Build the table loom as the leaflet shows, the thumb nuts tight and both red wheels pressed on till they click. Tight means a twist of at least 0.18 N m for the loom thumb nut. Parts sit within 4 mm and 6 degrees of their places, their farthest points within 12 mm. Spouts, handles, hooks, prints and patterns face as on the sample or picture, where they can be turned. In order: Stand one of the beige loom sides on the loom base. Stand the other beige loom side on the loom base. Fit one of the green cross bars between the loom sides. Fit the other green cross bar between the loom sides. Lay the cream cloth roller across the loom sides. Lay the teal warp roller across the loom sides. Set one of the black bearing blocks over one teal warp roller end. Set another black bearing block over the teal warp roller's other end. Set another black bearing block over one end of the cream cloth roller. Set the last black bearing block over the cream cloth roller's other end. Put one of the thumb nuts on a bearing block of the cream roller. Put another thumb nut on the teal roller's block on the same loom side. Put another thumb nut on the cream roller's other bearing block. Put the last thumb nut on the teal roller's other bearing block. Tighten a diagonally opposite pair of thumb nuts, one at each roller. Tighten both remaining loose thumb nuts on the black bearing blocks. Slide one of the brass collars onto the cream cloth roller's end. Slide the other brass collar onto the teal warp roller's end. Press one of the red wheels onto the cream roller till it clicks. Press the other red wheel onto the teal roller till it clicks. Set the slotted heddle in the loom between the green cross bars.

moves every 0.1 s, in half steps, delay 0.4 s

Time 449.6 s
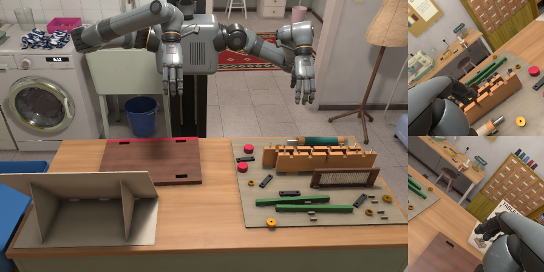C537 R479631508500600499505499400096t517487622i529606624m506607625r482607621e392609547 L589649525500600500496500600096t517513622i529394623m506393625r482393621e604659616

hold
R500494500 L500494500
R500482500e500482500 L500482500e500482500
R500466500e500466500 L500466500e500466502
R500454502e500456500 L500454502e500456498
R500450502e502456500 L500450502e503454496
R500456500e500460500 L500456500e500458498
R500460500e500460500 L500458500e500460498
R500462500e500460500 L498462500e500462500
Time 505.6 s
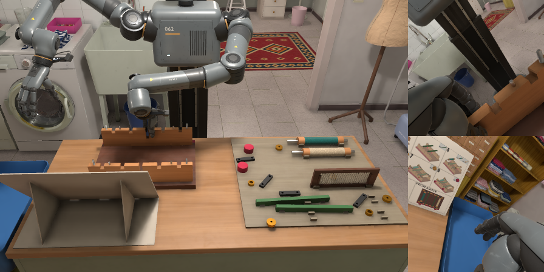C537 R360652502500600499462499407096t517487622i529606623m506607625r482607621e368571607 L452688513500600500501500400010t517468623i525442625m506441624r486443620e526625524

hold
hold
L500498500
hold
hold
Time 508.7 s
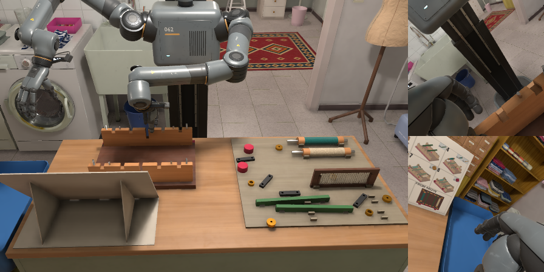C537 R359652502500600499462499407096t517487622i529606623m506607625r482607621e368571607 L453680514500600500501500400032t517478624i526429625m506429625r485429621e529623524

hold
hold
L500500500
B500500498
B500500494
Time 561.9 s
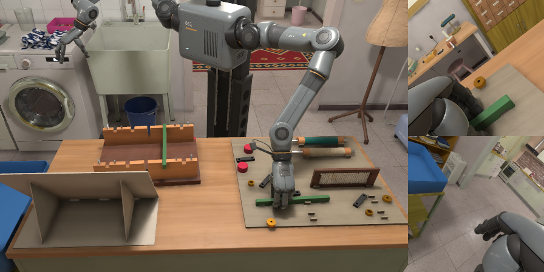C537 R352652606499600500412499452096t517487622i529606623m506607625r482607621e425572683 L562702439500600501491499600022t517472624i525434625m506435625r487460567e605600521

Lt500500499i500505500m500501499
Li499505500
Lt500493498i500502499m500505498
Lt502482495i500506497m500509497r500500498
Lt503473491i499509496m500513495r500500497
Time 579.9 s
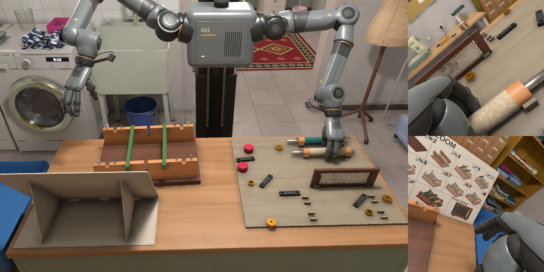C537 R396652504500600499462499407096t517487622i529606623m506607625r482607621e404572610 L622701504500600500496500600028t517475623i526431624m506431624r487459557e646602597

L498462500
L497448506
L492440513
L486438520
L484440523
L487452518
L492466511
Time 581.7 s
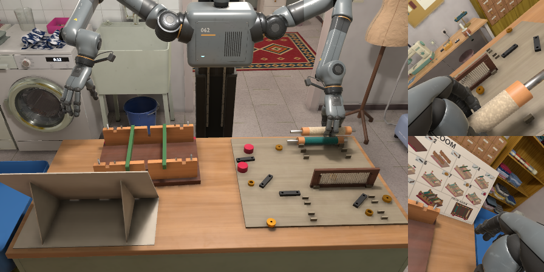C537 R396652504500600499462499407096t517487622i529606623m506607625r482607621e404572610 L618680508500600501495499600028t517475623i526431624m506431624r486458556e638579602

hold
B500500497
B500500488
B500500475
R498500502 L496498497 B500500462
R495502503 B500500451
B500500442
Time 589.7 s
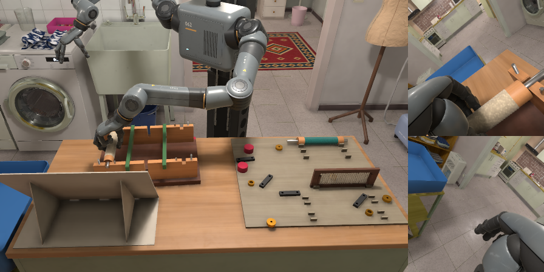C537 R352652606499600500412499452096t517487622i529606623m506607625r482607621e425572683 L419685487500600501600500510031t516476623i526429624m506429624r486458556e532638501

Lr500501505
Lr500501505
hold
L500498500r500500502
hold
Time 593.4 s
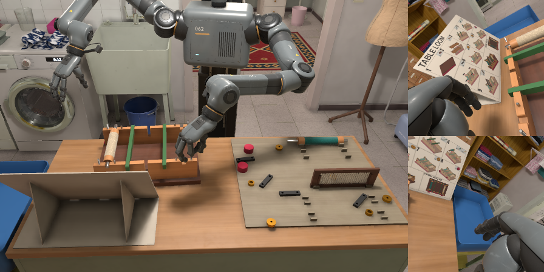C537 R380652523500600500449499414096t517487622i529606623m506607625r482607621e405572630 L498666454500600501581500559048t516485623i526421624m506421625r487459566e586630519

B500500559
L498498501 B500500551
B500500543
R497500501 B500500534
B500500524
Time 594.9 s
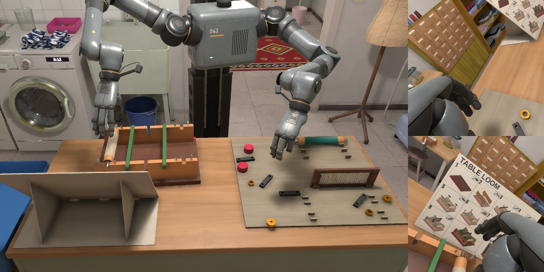C537 R429652477500600499487499401096t517487622i529606623m506607625r482607621e410572581 L565666460499600500550500586048t516485623i526421624m506421625r487459566e621630558

E407515
E401516
E417513
E448508
hold
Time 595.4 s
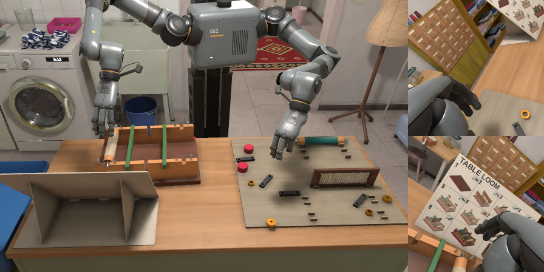C537 R428652477500600499487499401096t517487622i529606623m506607625r482607621e410572581 L565666460499600500550500586048t516485623i526421624m506421625r487459566e621630558

hold
hold
hold
hold
hold
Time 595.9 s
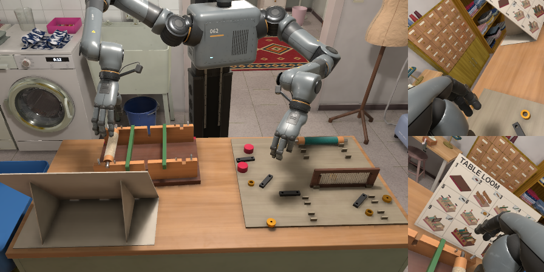C537 R428652477500600499487499401096t517487622i529606623m506607625r482607621e410572581 L565666460499600500550500586048t516485623i526421624m506421625r487459566e621630558

L518490520500494500500
L538482543500488500500
L560490564500484500500
L576502583500480500500
L583514590500476500500
L583520588502476500500
L583524587502476500500
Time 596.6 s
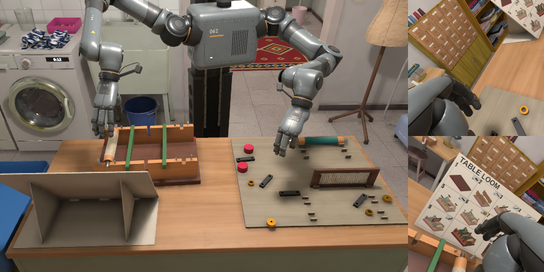C537 R428652476500600499487500401096t517487622i529606623m506607625r482607621e410572581 L568664464499600500546500589048t516485623i526421624m506421625r487459566e625630562

L581528587502476500500e545480610
L581532587502478500500
L581536587500478500500
L578544585500478500500
L574548581502478500500
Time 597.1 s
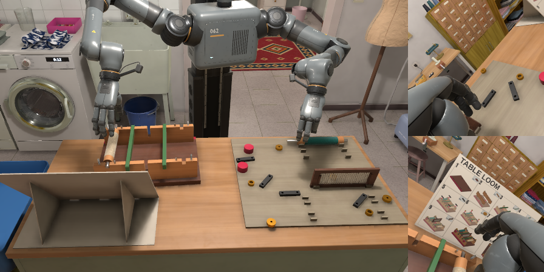C537 R429652476500600499487499401096t517487622i529606623m506607625r482607621e410572581 L590668488499600500526500596048t516485623i526421624m506421625r487459566e642632589

L567556574502480500500
L558560561502484498500
L538554539502490498500
L518542518500494500500
L507524507
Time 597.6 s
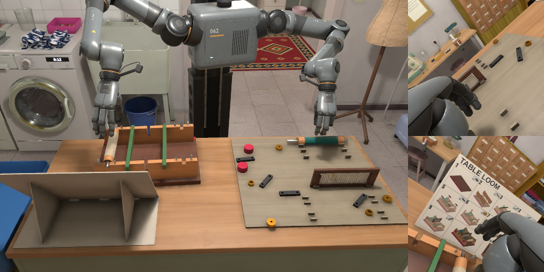C537 R429652477500600499487499401096t517487622i529606623m506607625r482607621e410572581 L612679512499600500505500600048t516485623i526421624m506421625r487459566e648621619

L502508502
hold
hold
L498514500
L498528500502498500500
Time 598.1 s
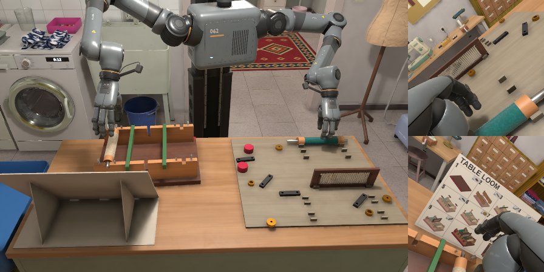C537 R429652476500600499487499401096t517487622i529606623m506607625r482607621e410572581 L621691521499600500496500600048t516485623i526421624m506421625r487459566e647618628

L500534500
L500534500
L500532500
L500526500
L500514502
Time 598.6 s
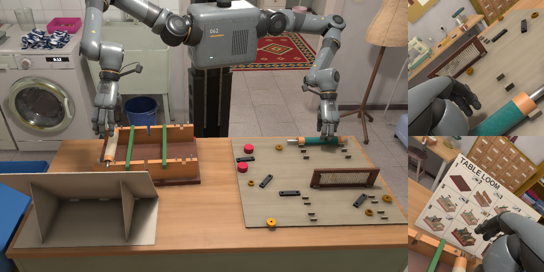C537 R428652477500600499487499401096t517487622i529606623m506607625r482607621e410572581 L620694521500600501496499600048t516485623i526421624m506421625r487459566e647621628

hold
L498500500
hold
L500500500t501497500i500503500m500503500
Lt501492500i499508500m500508500
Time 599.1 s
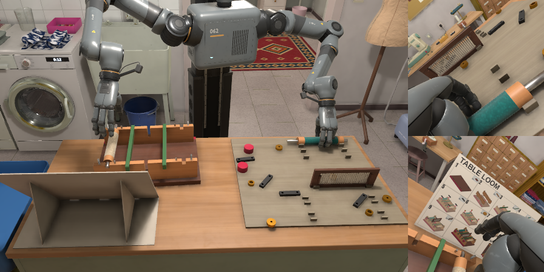C537 R429652477500600499487499401096t517487622i529606623m506607625r482607621e410572581 L621701521500600501495499600048t516485623i526421624m506421625r487459566e646628628

Lt500488500i499511500m500512500
Lt500489500i499511500m500512500
Lt500491500i500504500m500505500
Lt500499500i500501500m500502499
Lt501491498i500504499m500505498r500500498
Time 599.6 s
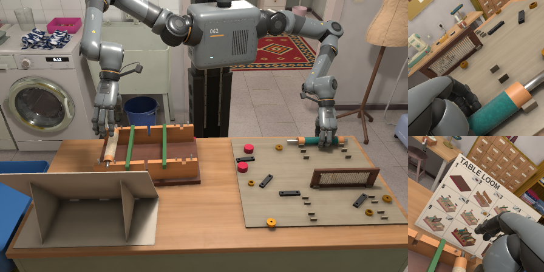C537 R429652476500600499487499401096t517487622i529606623m506607625r482607621e410572581 L620701521500600501495499600042t517483623i526424624m506424625r487459566e646628628

Lt502483495i499508498m500509496r500500497
Lt502481494i499509497m500510496
Lt502480494i499512497m500513496r500500497
Lr500500497
Li499511498m500512496
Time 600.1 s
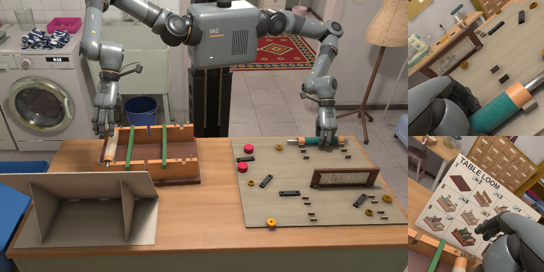C537 R429652477500600499487499401096t517487622i529606623m506607625r482607621e410572581 L620701521500600501495499600030t517476624i526430625m506430625r487459566e646628628

Lr500500497
hold
hold
Lr500499498
L502500502
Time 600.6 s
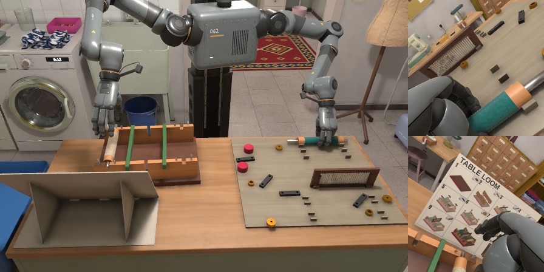C537 R429652476500600499487499401096t517487622i529606623m506607625r482607621e410572581 L620701521500600501495499600027t517475623i525432625m506432625r487459561e646628628

hold
Lr500499498
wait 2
L500478500e506474497
L500452500e508456499
L500418500e508432501
Re500500502 L500396500e506410503
L498394500e500404504
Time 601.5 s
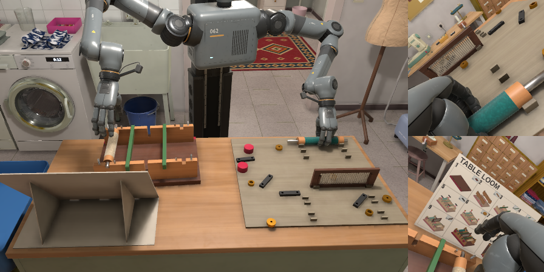C537 R428652476500600499487499401096t517487622i529606623m506607625r482607621e410572581 L621701521500600501495499600027t517475623i525432625m506432625r486458556e646627628

L498406500e494412505
L500428498e492432503
L500454500e492456503
L500478500e494476499
Le498490498
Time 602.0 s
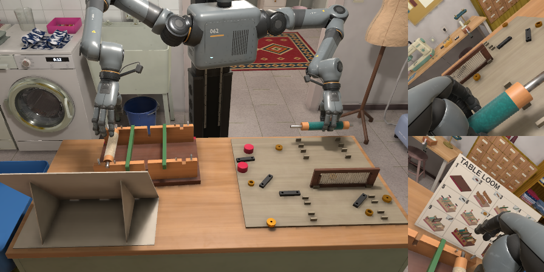C537 R429652477500600499487499401096t517487622i529606623m506607625r482607621e410572581 L621680521500600501495499600027t517476623i525432625m506432625r486458556e648608628

hold
hold
hold
hold
L500498500 B500500498
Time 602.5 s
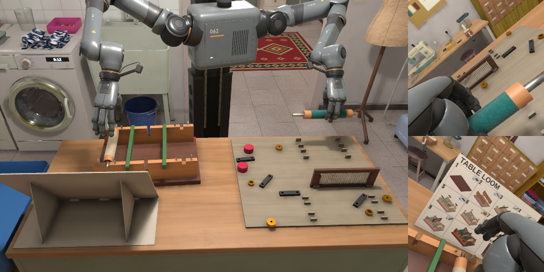C537 R429652476500600499487499401096t517487622i529606623m506607625r482607621e410572581 L621669521500600501495499600027t517476623i525432625m506432625r486458556e646597629

B500500491
B500500481
B500500469
R496500502 L498498498 B500500459
B500500451
R496500501 B500500445
L498498500 B500500439
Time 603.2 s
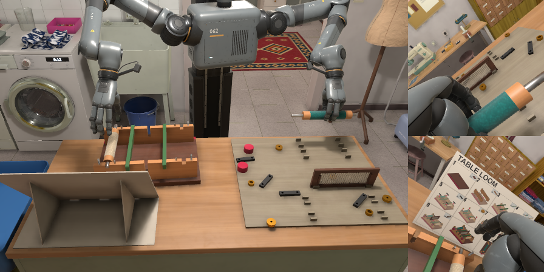C537 R425652479500600499485499401096t517487622i529606623m506607625r482607621e409572583 L619669519500600501498499600027t517476623i525432625m506432625r486458556e646597626

B500500432
R501500502 B500500427
R499500503 B500500424
L498498501 B500500421
B500500420
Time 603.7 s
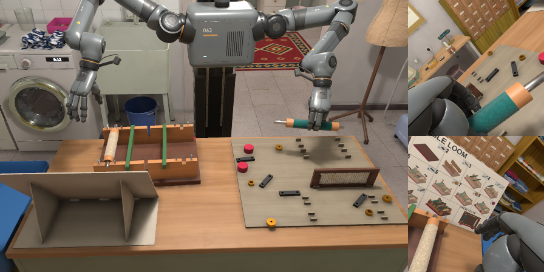C537 R400652499500600499466499406096t517487622i529606623m506607625r482607621e405572605 L598669501500600501517499599027t517476623i525432625m506432625r486458556e646598601

B500500420
B500500422
B500500425
B500500430
B500500436
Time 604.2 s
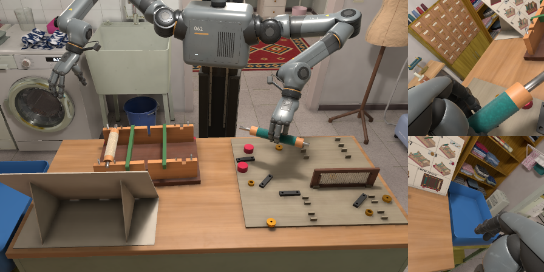C537 R371652538500600500441499420096t517487622i529606623m506607625r482607621e406572638 L561669483500600501544499590027t517475623i525432625m506432625r486458556e636598564

B500500442
B500500450
R501500498 B500500458
B500500467
L503500499 B500500477
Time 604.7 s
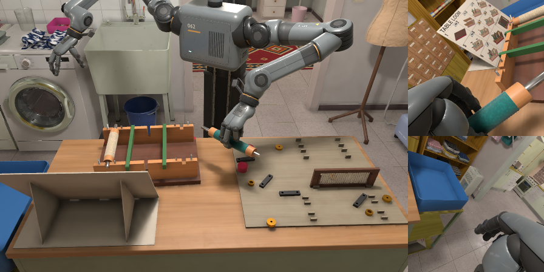C537 R355652581500600500421499439096t517487622i529606623m506607625r482607621e417572668 L522669476501600501567499574027t517475623i525432625m506432625r486458556e617598534

R501498498 B500500487
R502498497 L504498500
L503498499
hold
hold
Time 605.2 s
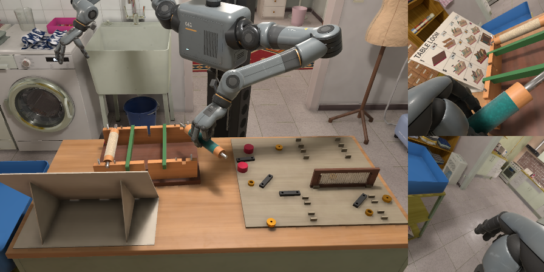C537 R352652606499600500412499452096t517487622i529606623m506607625r482607621e425572683 L501669477501600501578499563027t517475623i525432625m506432625r486458556e603598520

hold
hold
E512499
E537495
E571491
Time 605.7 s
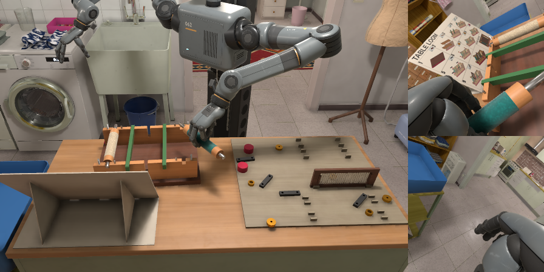C537 R352652607499600500412499452096t517487622i529606623m506607625r482607621e426572683 L501669477501600501578499562027t517475623i525432625m506432625r486458556e603597519

E602487
E621485
E623485
E608487
E578490
hold
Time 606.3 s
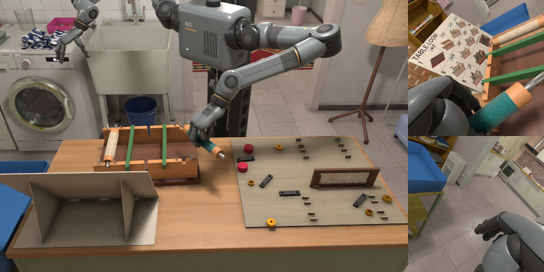C537 R352652607499600500412499452096t517487622i529606623m506607625r482607621e426572683 L501669477501600501578499562027t517475623i525432625m506432625r486458556e603597519

hold
hold
hold
hold
hold
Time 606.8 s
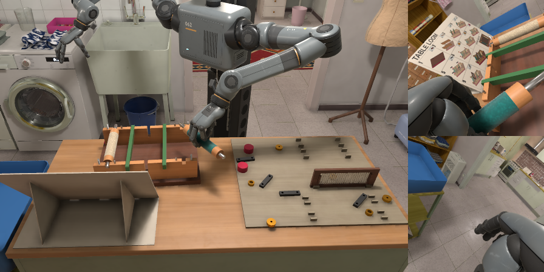C537 R352652607499600500412499452096t517487622i529606623m506607625r482607621e426572683 L501669477501600501578499562027t517475623i525432625m506432625r486458556e603597519

hold
L490482511500508500500
L478468520500520500500
L463466534500534500500
L451474545500544500500
L446492548500548500500
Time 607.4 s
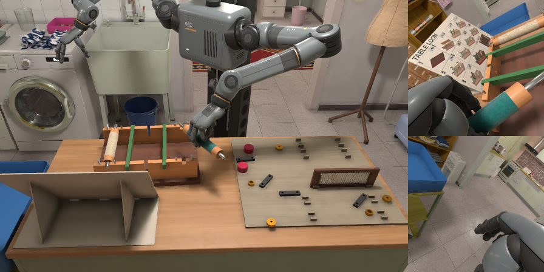C537 R352652607499600500412499452096t517487622i529606623m506607625r482607621e426572683 L501669477501600501579499562027t517476623i525432625m506432625r486458556e603597519

L448512548500546502500
L458536539500540502500
L468552529500530500500
L482552519500518500500
L492540508
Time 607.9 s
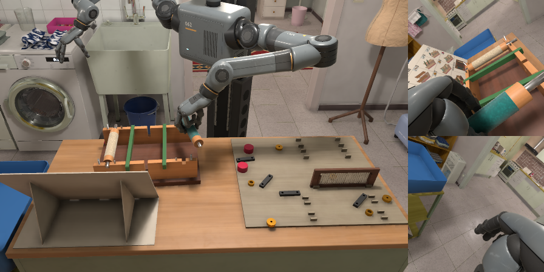C537 R352652607499600500412499452096t517487622i529606623m506607625r482607621e426572683 L489664488501600500596499529027t517476623i525432625m506432625r486458556e600604515

L499522502
hold
hold
hold
hold
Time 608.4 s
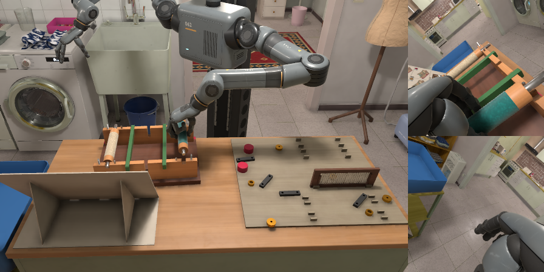C537 R352652607499600500412499452096t517487622i529606623m506607625r482607621e426572683 L483676493501600501599499510027t517476623i525432625m506432625r486458556e595619510

hold
L500502500
L500506502
L500508502502500500500
L500506502
L500506502
L500508502
